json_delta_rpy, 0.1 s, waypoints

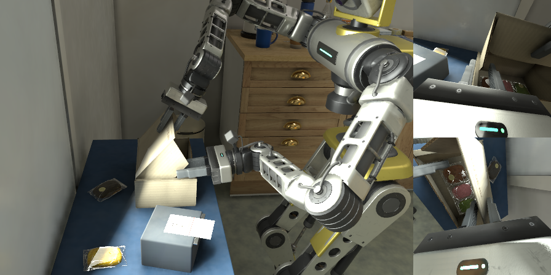R 520 -11 166, 50 0 -87, 87 -1 50, 23. L 486 97 108, 99 -1 -15, -1 -100 0, 30. Base. Camera 554 926 625, -14 -88 -45, -99 13 4

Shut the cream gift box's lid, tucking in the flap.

{"right": {"position": {"x": -2.4, "y": 0.1, "z": -3.7}, "rotation": {"roll": -0.3, "pitch": -1.8, "yaw": 0.0}, "grip": 0.20}, "left": {"position": {"x": -32.0, "y": 11.6, "z": 1.9}, "rotation": {"roll": -0.3, "pitch": 0.3, "yaw": -0.1}}, "base": {"forward": 0.6, "left": 0.0, "turn_left": 0.0}}
